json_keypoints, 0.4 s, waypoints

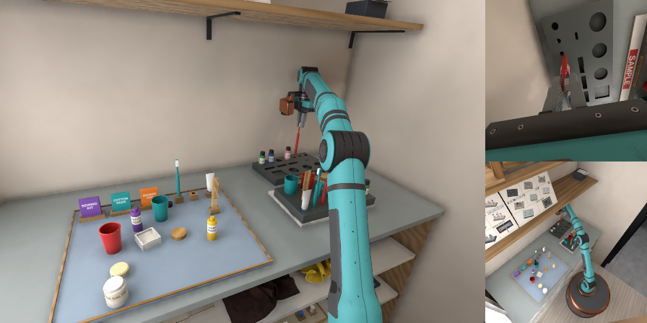R 872 -379 212, 0 0 -100, -100 -7 0, 13. Camera -88 405 557, 81 -41 -42, -43 -90 5
{"arm": {"points": [872.5, -379.7, 331.9, 888.4, -378.0, 211.8, 855.8, -380.4, 211.9]}}

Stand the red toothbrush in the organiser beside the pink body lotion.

{"arm": {"points": [880.0, -384.9, 321.1, 894.7, -383.7, 201.1, 864.9, -385.9, 201.1]}}
